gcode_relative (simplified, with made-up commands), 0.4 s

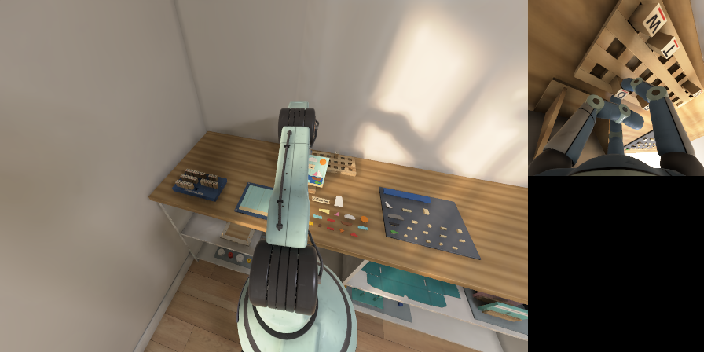R 2 -690 51, -26 -6 -97, -94 -21 26, 27, tips 0 28 102, 16 9 149, -15 9 149. Base. Head -73 46. Camera -8 133 728, 20 -67 -72, -96 -28 0

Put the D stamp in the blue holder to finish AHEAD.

G91 G1 X-0.1 Y0.0 Z3.2 A0.0 B0.0 C0.0 S11.4
M100 (middle) 2.5 -1.4 0.3
